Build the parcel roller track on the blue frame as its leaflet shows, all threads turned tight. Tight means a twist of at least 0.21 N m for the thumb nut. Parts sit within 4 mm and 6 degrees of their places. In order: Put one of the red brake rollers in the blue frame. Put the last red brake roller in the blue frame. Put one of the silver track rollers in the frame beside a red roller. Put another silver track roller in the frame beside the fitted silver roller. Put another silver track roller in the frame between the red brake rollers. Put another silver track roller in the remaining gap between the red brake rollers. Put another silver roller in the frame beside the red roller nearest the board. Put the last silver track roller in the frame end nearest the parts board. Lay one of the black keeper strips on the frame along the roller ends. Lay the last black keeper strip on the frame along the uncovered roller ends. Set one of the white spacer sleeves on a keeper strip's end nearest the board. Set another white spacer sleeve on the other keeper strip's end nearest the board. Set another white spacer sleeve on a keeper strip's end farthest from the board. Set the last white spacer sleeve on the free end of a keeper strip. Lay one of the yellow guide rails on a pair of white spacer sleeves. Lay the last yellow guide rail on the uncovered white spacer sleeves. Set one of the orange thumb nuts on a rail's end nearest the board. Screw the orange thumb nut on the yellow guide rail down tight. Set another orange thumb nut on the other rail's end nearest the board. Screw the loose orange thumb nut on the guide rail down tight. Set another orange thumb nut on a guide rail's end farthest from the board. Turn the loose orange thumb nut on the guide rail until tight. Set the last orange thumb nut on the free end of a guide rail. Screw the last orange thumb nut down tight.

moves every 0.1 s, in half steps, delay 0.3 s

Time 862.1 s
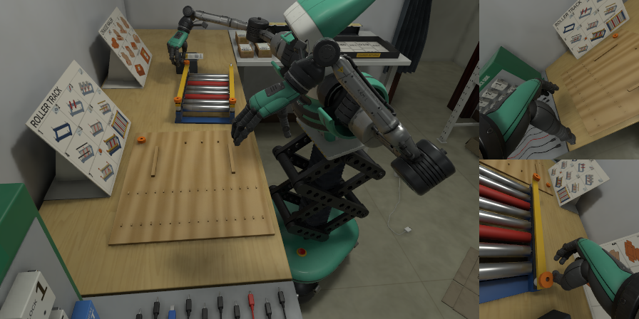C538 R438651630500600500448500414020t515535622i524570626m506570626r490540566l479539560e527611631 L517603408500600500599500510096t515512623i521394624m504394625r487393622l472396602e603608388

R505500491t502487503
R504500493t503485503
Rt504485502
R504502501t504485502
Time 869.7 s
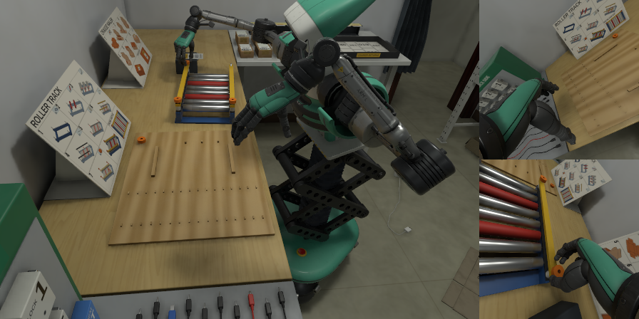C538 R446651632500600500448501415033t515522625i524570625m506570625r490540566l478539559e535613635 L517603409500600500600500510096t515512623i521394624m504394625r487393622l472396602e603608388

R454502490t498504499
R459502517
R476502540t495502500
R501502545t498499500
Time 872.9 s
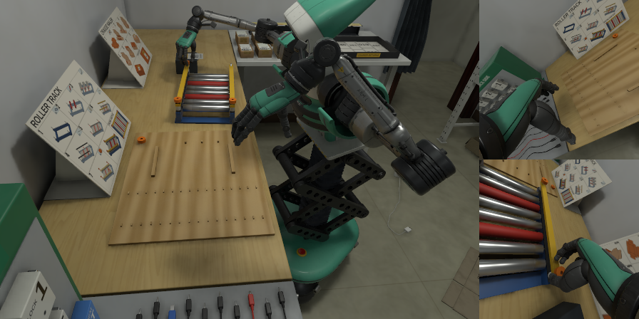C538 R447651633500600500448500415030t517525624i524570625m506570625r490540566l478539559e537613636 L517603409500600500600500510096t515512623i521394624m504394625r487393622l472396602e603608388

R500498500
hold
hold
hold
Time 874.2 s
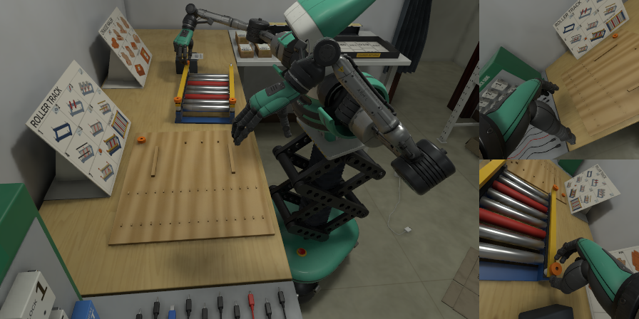C538 R445650635500600500470500405035t515522624i524572625m506572625r490540566l478539559e527612631 L517603409500600500600500510096t515512623i521394624m504394625r487393622l472396602e603608388

hold
hold
hold
hold
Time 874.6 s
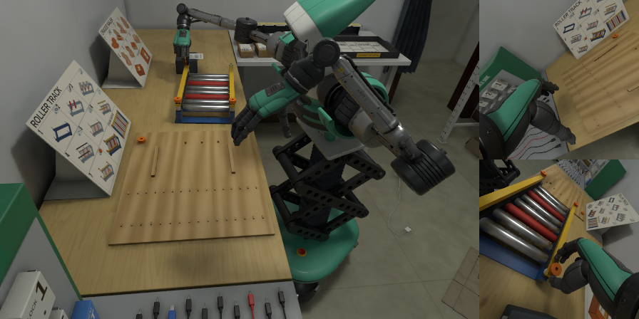C538 R445650635500600500501500400035t515522624i524572625m506572625r490540566l478539559e514609622 L517603408500600500600500510096t515512623i521394624m504394625r487393622l472396602e603608388

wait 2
R500500500t500502500i500498500m500498500
R500504500t500508500i500493500m500492500
R499508501500502500500t500511500i500489500m500489500
R499506501500504500500t500507500i500492500m500493500
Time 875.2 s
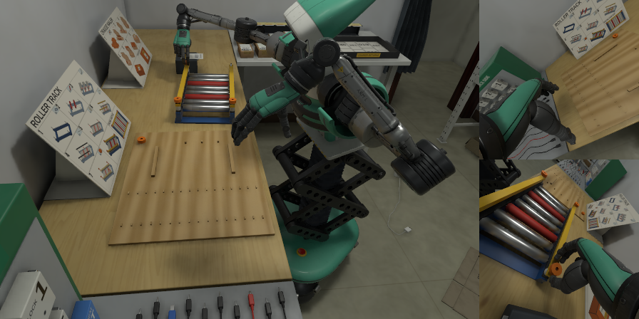C538 R445650635500600500501500400035t515522624i524572625m506572625r490540566l478539559e513609622 L517603408500600500600500510096t515512623i521394624m504394625r487393622l472396602e603608388

R497502500500504500500t501509498i499498499m500498498r500500499
R499502501500504500500t503525490i498492496m500490494r500500497l501500498
R499502501500508500500t505539481i497484493m499483491
R500500500500520500500i498483493r500500497l501501497
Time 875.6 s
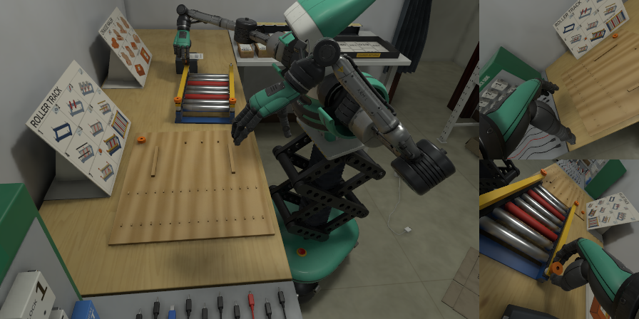C538 R445651635500600500499500400023t515527625i524564626m506566626r490540566l478539559e513610622 L517603409500600500600500510096t515512623i521394624m504394625r487393622l472396602e603608388

R500498500500532500500t504539481i497480493m499480491r500500497
R500496500500550500500r500500497l501500498
R500496500501566501500m500480491r500500497l500500498
R500496500500572503500r500500497l500500498
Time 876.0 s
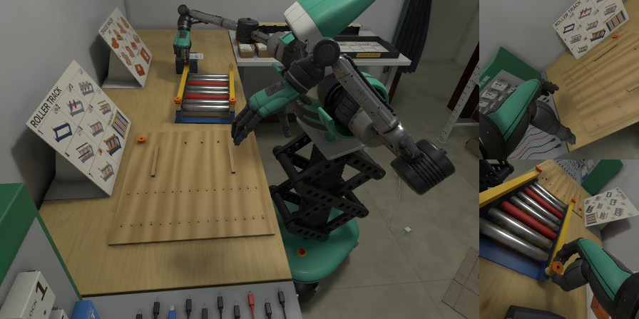C538 R445651635500600500491500400020t516530623i524565624m505566624r490540563l479539557e517610624 L517603409500600500600500510096t515512623i521394624m504394625r487393622l472396602e603608388

R499496501500574503500
R499496501499574501500r500501497l500501498
R500496500499574501500
R501496501500574503500
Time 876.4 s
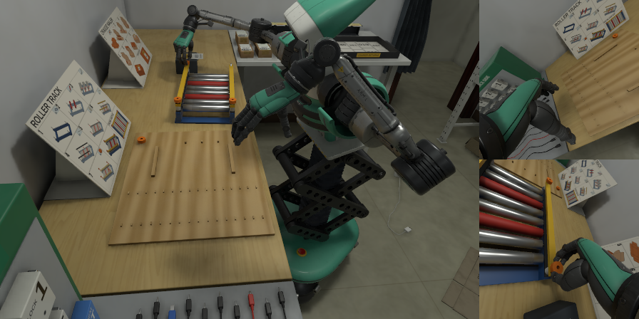C538 R445651635501600501449501414020t515530623i523565625m506565624r490540560l479540554e532613634 L517603409500600500600500510096t515512623i521394624m504394625r487393622l472396602e603608388

R501496501500574503500r499501499l500501498
R500496503500574500500
R500496503500574500500
R500498500500574500500r500502499
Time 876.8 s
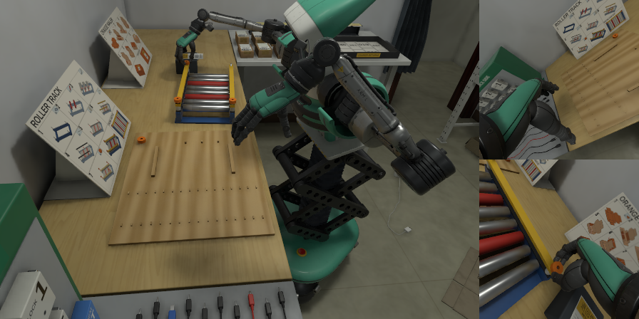C538 R445652634501600500412501453020t515530623i524564625m506566624r490541557l479541553e547614638 L517603408500600500600500510096t515512623i521394624m504394625r487393622l472396602e603608388

R501498501500574500500
R501498501500574500500t509537482i497482493
R502498504500576500500
R502498504500576500500t513536483
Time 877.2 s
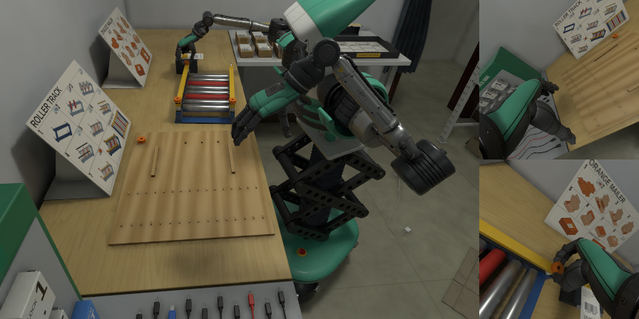C538 R445652634501600500400501505020t511530623i524564625m506566625r490542556l478542551e553613639 L517603408500600500600500510096t515512623i521394624m504394625r487393622l472396602e603608388

R503500503500572500500
R503498503500556500500t517535483
R504498501500538497500
R506500503500530497500
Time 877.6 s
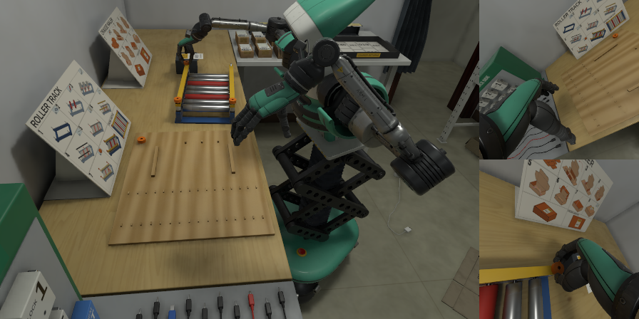C538 R444652634499600500417500556019t506531622i524563625m507567625r490543556l478542551e549612639 L517603408500600500600500510096t515512623i521394624m504394625r487393622l472396602e603608388

R503498500500498500500t519535484
R503498500500488500500t520535483i497484493
hold
Rt520535483i497483493
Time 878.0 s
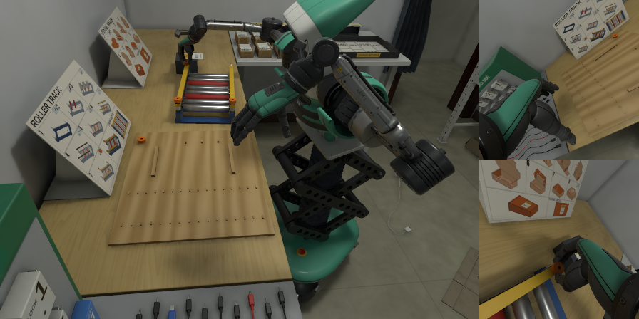C538 R444652634499600500439499579018t506531622i524563625m507567625r490543556l478542551e543612637 L517603409500600500600500510096t515512623i521394624m504394625r487393622l472396602e603608388

hold
Rt517533486i497484494m498481492
Rt509515496i498493498m499491497
Rt499500500i499500500m501500500
Rt500499500i499501500m501501500
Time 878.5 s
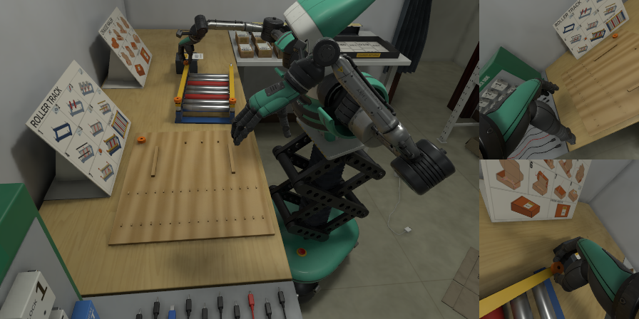C538 R444652634499600500434499575019t508531623i525563624m507566625r490543556l478542551e545612638 L517603409500600500600500510096t515512623i521394624m504394625r487393622l472396602e603608388

Rt500499500i500502500m501502500
Rt501498500i500502500m500502500
Rt501496500i500503500m500503500
Rt505490501i499509500m500508500r500498503l500499504
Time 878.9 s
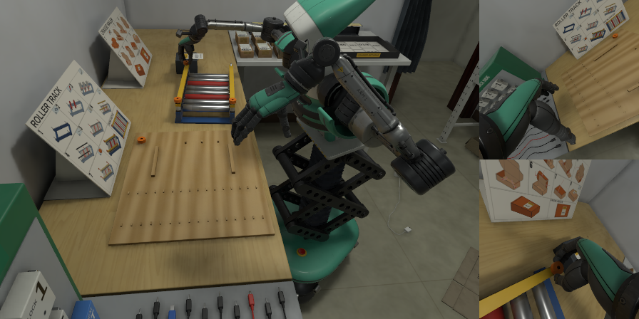C538 R444652634499600500434499575022t507529623i525565625m507568625r490543556l478542551e544612638 L517603409500600500600500510096t515512623i521394624m504394625r487393622l472396602e603608388

Rt506492501i499508500l500499503
Rt506495501i499504500m500503500r500498507l501498506
Rm499498500r500500504l500500503
Rr500499503l500500503
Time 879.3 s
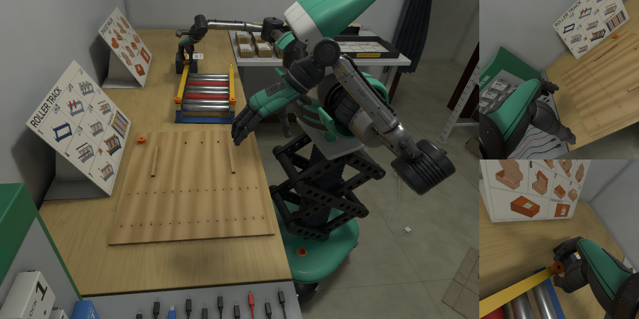C538 R445652634499600500435499576031t508525623i525569625m507572625r490543556l478541551e544612638 L517603409500600500600500510096t515512623i521394624m504394625r487393622l472396602e603608388

R500498500t501500500r500500502l500500502
Rr500500502
Rr500500502
R500496500r500500502l501500501
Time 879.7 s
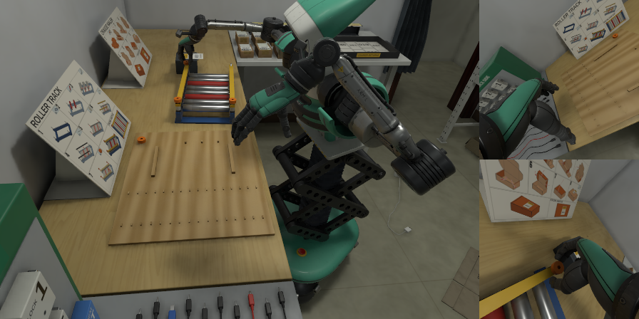C538 R445652634499600500435499576039t514520624i524573625m506574625r490541562l478540557e544612638 L517603409500600500600500510096t515512623i521394624m504394625r487393622l472396602e603608388

R500494500
R500482500
R500466500l500499501
R500452500
R501442499
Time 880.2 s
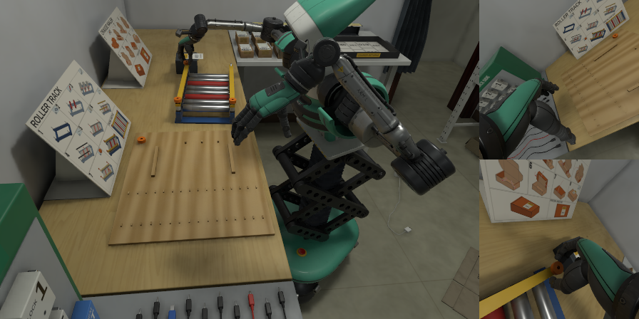C538 R444651634499600500435499576038t515520624i524573625m506573625r490541565l479540559e544612638 L517603409500600500600500510096t515512623i521394624m504394625r487393622l472396602e603608388

R501444499
R500454500
R499472501
R500490500
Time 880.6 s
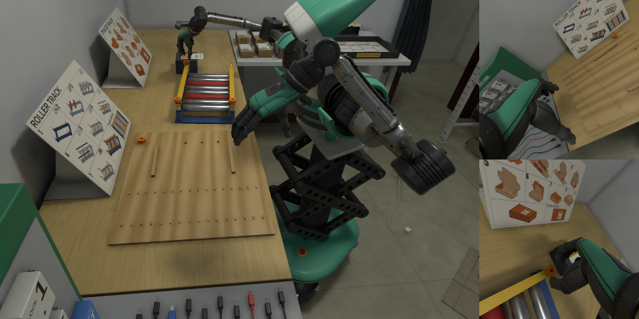C538 R445642634499600500435499576038t515520624i524573625m506573625r490541565l479539560e543612637 L517603409500600500600500510096t515512623i521394624m504394625r487393622l472396602e603608388

hold
hold
hold
B495501499
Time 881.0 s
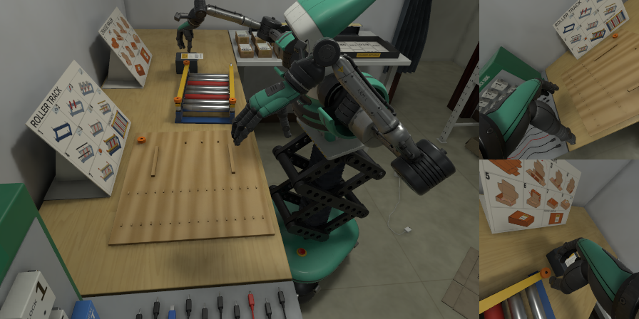C538 R444635634499600500435499576038t515520624i524573625m506573625r490541565l479539560e541612637 L517603409500600500600500510096t515512623i521394624m504394625r487393622l472396602e603608388

B484502497
B477503495
B480503496
hold
R491504497
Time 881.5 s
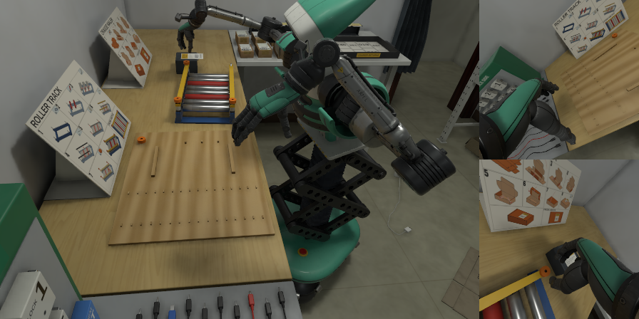C538 R446636635499600500435499576038t515520624i524573625m506573625r490541565l479539560e544612637 L518604409501600500600499510096t515512623i521394624m504394625r487393622l472396602e605608388

hold
hold
hold
hold
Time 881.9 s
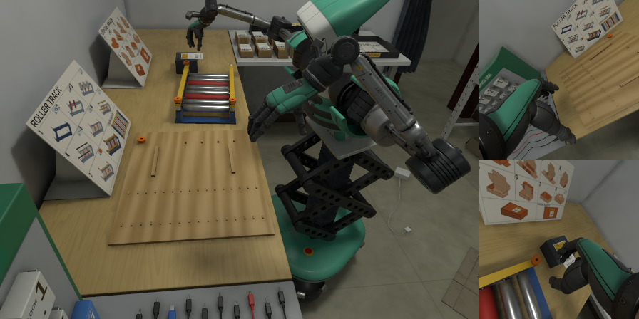C538 R455635637498600500436499576038t515520624i524573625m506573625r490541565l479539560e551611638 L525603410500600500600500509096t515512623i521394624m504394625r487393622l472396602e610608389

hold
hold
hold
hold
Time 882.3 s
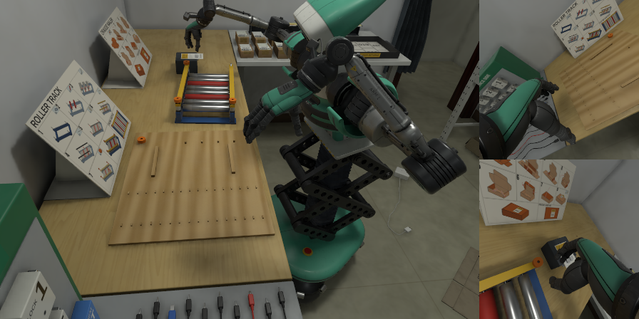C538 R454635637499600500436499576038t515520624i524573625m506573625r490541565l479539560e550612638 L524603410500600500600500509096t515512623i521394624m504394625r487393622l472396602e609608389

R498500482500494500500
R490502461500486500500
R484502441500480500500
R480504428500476500500
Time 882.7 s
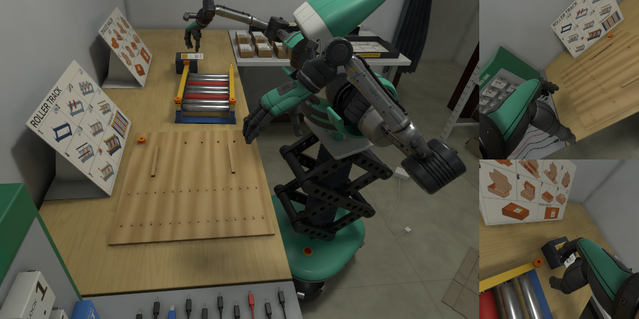C538 R453635637499600500436499576038t515520624i524573625m506573625r490541566l479539560e550612638 L523603410500600500600500509096t515512623i521394624m504394625r487393622l472396602e609608389

R478504413500472500500
R476504403500468500500
R474506393500464500500
R471506390500464500500
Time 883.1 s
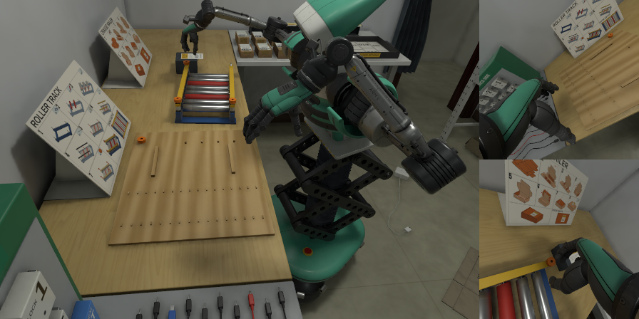C538 R450636625499600500426499567038t515520624i524573625m506573625r490541566l479539560e547612637 L524603410500600500600500509096t515512623i521394624m504394625r487393622l472396602e609608389

R471506390499464499500
R473506392497464500500
R473506392499464501500
R473506392500464500500e451500467
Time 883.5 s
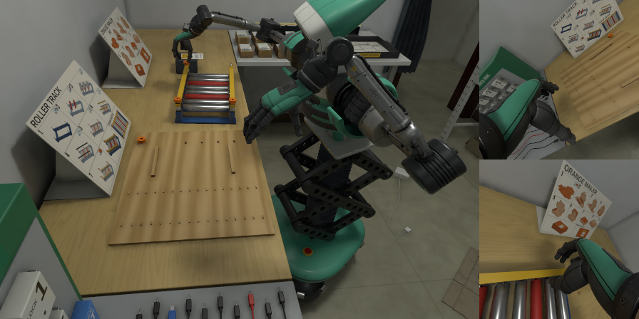C538 R445637603499600501411499546038t515520624i524573625m506573625r490541566l479539560e538613634 L524603410500600500600500509096t515512623i521394624m504394625r487393622l472396602e609608389

R473506392500464500500e449498463
R473504392499464501500
R473508392500462500500
R472504393500462500500
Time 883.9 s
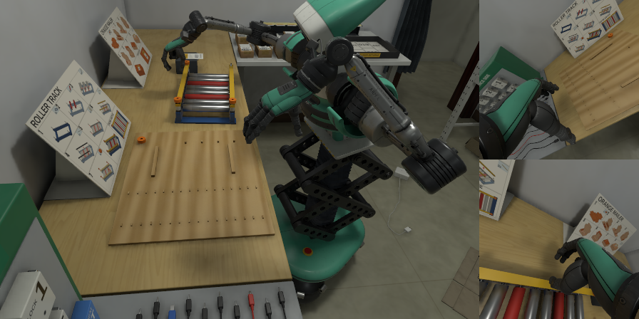C538 R439639579500600500402500520038t515520624i524573625m506573625r490541566l479539560e527614627 L524603410500600500600500509096t515512623i521394624m504394625r487393622l472396602e609608389

R473506392499464501500
R473506392497464500500e453500442
R473506392497464500500
R472506393499464501500
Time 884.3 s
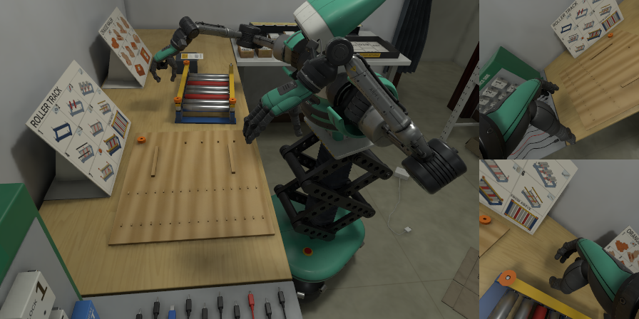C538 R433640556500600501400500492038t515520624i524573625m506573625r490541566l479539560e515615617 L523603410500600500600500509096t515512623i521394624m504394625r487393622l472396602e609608389

R473506392499464501500
R474508393499466501500
R473514395500466500500
R474526399500466500500
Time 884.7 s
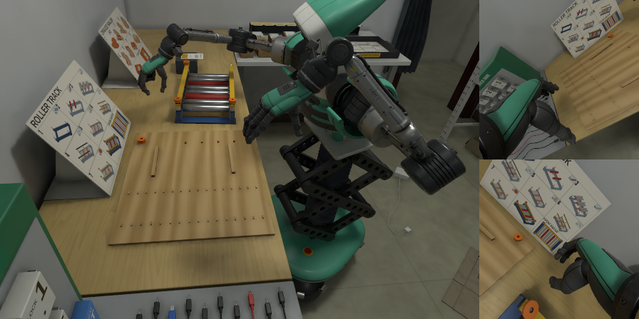C538 R427641532500600500406500465038t515520624i524573625m506573625r490541566l479539560e505615602 L523603410500600500600500509096t515512623i521394624m504394625r487393622l472396602e609608389

R478542410499470501500
R482556428500476503500
R487560455500484503500e497516456
R492556476499492501500
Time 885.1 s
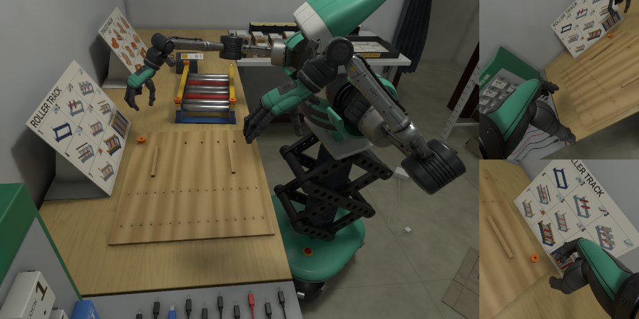C538 R421644509501600500419501442038t515520624i524573625m506573625r490541566l479539560e497616582 L524603410500600500600500509096t515512623i521394624m504394625r487393622l472396602e609608389

R497544492
R500534497
R499518501500500500500
hold
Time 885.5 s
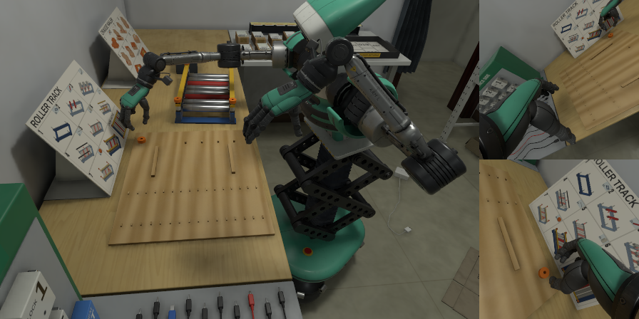C538 R418656497500600500427500431038t515520624i524573625m506573625r490541566l479539560e496620571 L524603410500600500600500509096t515512623i521394624m504394625r487393622l472396602e609608389

hold
R501498501
hold
hold
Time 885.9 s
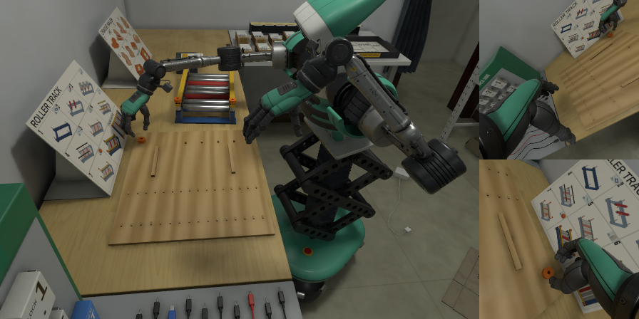C538 R418661497500600500428500431038t515520624i524573625m506573625r490541566l479539560e497622571 L524603410500600500600500509096t515512623i521394624m504394625r487393622l472396602e609608389

hold
R503512503
R506526505
R506536505
R504536501
R501532501
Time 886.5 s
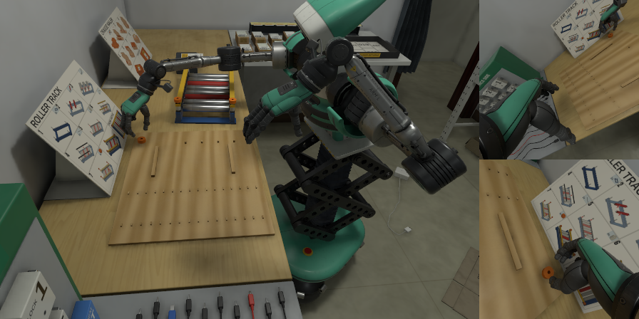C538 R418661497500600500427500431038t515520624i524573625m506573625r490541566l479539560e497622571 L524603410500600500600500509096t515512623i521394624m504394625r487393622l472396602e609608389

R501524501
hold
R500502500
hold
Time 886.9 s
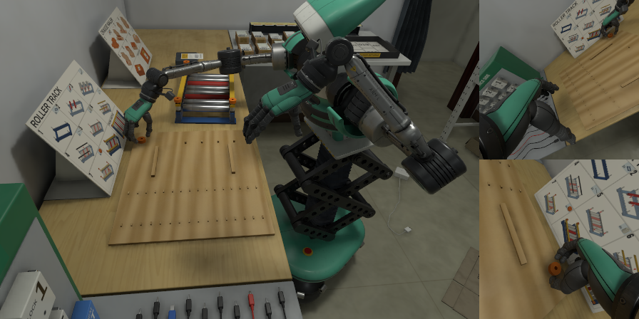C538 R419669498500600500427500431038t515520624i524573625m506573625r490541566l479539560e497626573 L524603410500600500600500509096t515512623i521394624m504394625r487393622l472396602e609608389

hold
Rt500502500i500498500m500497500
Rt500504500i500496500m500495500
hold
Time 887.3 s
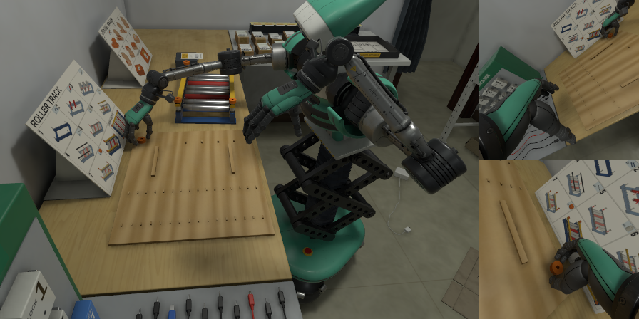C538 R419671498500600500427500431038t515520624i524573625m506573625r490541566l479539560e497627573 L524603410500600500600500509096t515512623i521394624m504394625r487393622l472396602e609608389

Rt500504500i500496500m500495500
Rt500504500i500497500m500495500
Ri500497500m500495500
Rt500504500i500497500m500495500
Rt500499500i500497500m501500500
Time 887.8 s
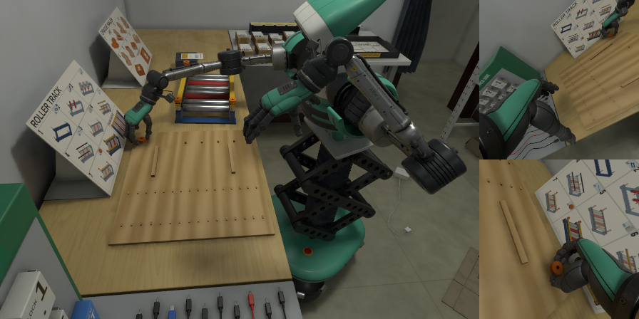C538 R419671498500600500427500431030t515524624i524569625m506568625r490541566l479539560e497627573 L524603410500600500600500509096t515512623i521394624m504394625r487393622l472396602e609608389

Ri500496501
Rt500501500i500501500m500499499
Rt501508499i500500499m500496499l500500499
Rt501513497i499498498m499494498r500500497l501500497
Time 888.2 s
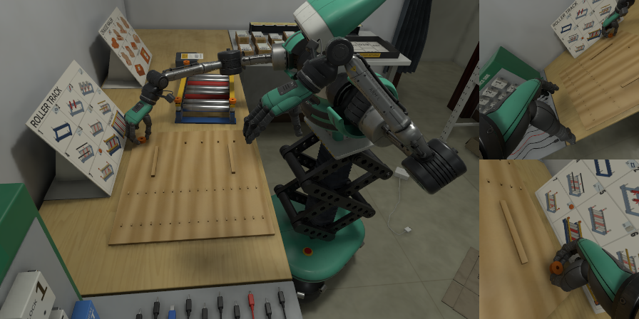C538 R419671498500600500427500431024t515526624i524566625m506564626r490541566l479539560e497627573 L524603410500600500600500509096t515512623i521394624m504394625r487393622l472396602e609608389

R501498501t501509498i499497499m500495499
R500482500t500508498i499496499m500494498r500500497l501501497
R500462500t500508498i500495499r500500497l501501497
R500442500t500509498
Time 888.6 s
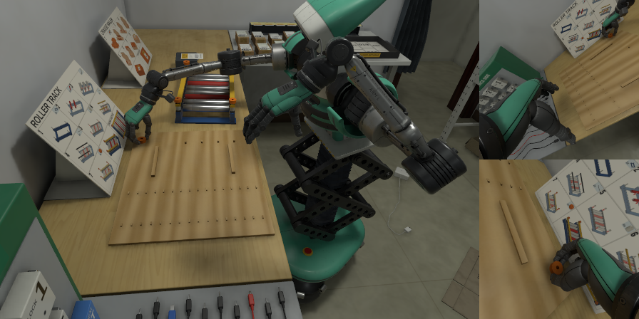C538 R419671498500600500427500431023t515527624i524566625m506564625r490541565l479539559e497627573 L524603410500600500600500509096t515512623i521394624m504394625r487393622l472396602e609608389

R501428501r500500497l500500498
R507416510500498500500t500510498m499494498r500500497l500500498e496460513
R513408524i499496499l500500498e499458527
R525416546500498500500t500511497r500501497l500501498e506470552
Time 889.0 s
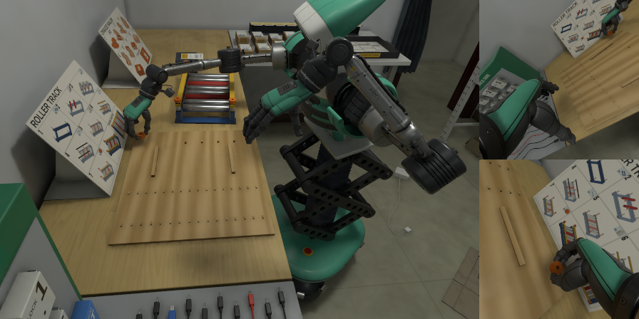C538 R419664498500600500427500431022t515527624i524565625m507564625r490541561l479540555e497624573 L524603410500600500600500509096t515512623i521394624m504394625r487393622l472396602e609608389

R539432567500496500500t501512497i499495499m500493497
R546460585500494500500t501513496i499494499l500501499
R551480592r499501499l500501499
R554494595501496499500
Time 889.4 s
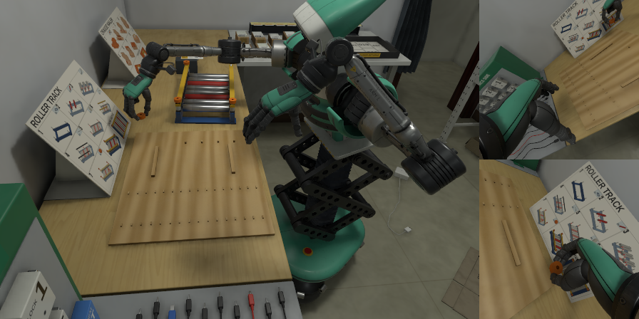C538 R422645503500600500428500430022t515527624i524565625m506563625r490541558l479540552e497616579 L523603410500600500600500509096t515512623i521394624m504394625r487393622l472396602e609608389

R555496593501494499500t500513497r499501499
R555500593501494499500
R554500595500494497500e560498585
R554500595500494497500e567494580
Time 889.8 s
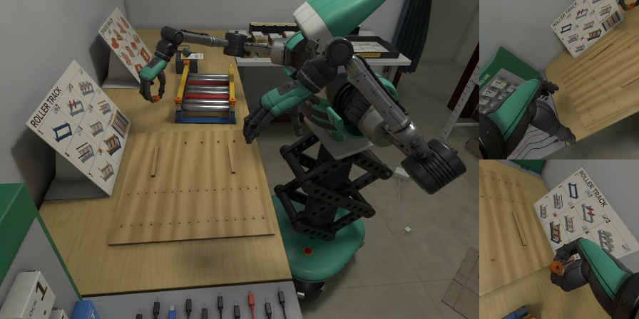C538 R433640522499600500430499428022t515528624i524565625m506563625r490542556l478541551e503617600 L523603410500600500600500509096t515512623i521394624m504394625r487393622l472396602e609608389

R555500596500494500500e573492574
R555502596500494500500
R554500595501494499500
R554500595501494499500
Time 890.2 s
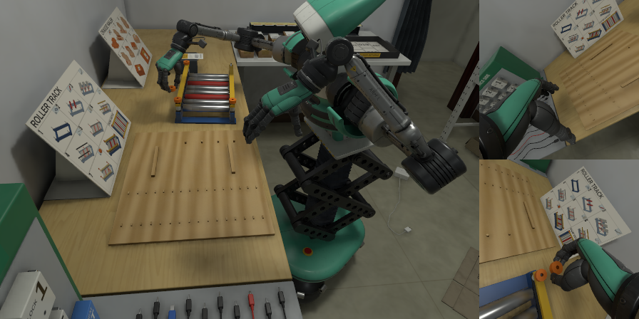C538 R444640542499600500433500425022t515528624i524565625m506563625r490542556l478541551e516617618 L524603410500600500600500509096t515512623i521394624m504394625r487393622l472396602e609608389

R552500596501494499500
R552500596
R555500596500496497500e589480534
R555500596501494499500
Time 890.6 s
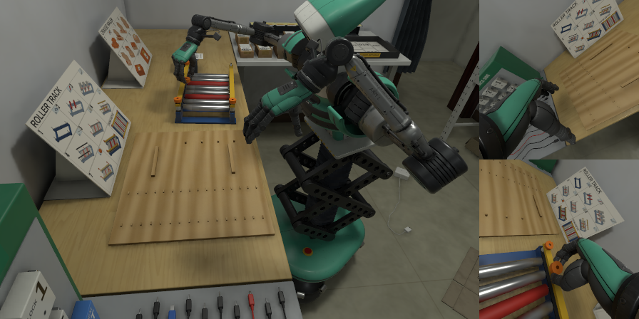C538 R456640562499600500437499423022t515528624i524565625m506563625r490542556l478541551e534614632 L524603410500600500600500509096t515512623i521394624m504394625r487393622l472396602e610607389

R552500596501494499500
R552498596501494499500
R554500595500494500500
R554500595500494500500
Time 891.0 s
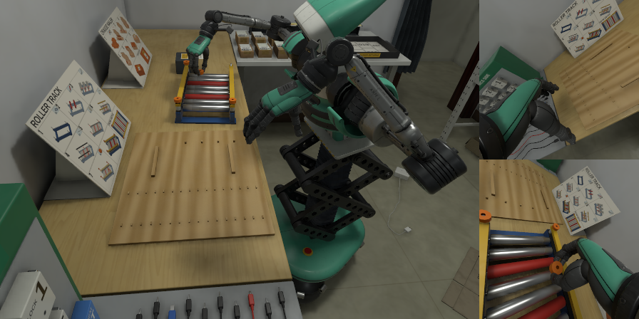C538 R468640583499600500439500420022t515528624i524565625m506563625r490542556l478541551e554610639 L524603410500600500600500509096t515512623i521394624m504394625r487393622l472396602e609608389

R554500595501496499500
R554500595501496499500
R554500592501494499500
R551500586
